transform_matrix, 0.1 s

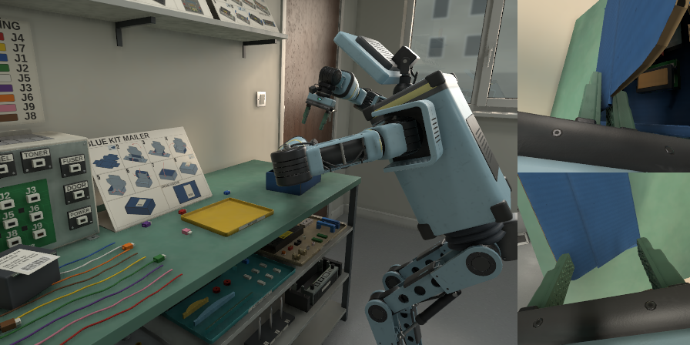R 497 -54 267, 24 19 -95, 97 4 26, 72. L 525 86 124, 63 -69 -37, -52 -2 -85, 7. Base. Camera -158 1274 441, 56 -79 -26, -82 -58 0
right matrix: -0.090 0.965 0.245 0.497 0.981 0.044 0.187 -0.054 0.170 0.257 -0.951 0.267; gripper: 0.072
left matrix: -0.580 -0.521 0.626 0.525 -0.726 -0.017 -0.688 0.086 0.369 -0.853 -0.368 0.124; gripper: 0.007
base: 0.000 0.000 0.000

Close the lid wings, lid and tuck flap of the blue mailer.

right matrix: -0.055 0.967 0.249 0.493 0.998 0.046 0.044 0.008 0.031 0.251 -0.968 0.250; gripper: 0.079
left matrix: -0.575 -0.529 0.625 0.526 -0.729 -0.017 -0.684 0.087 0.372 -0.849 -0.376 0.122; gripper: 0.005
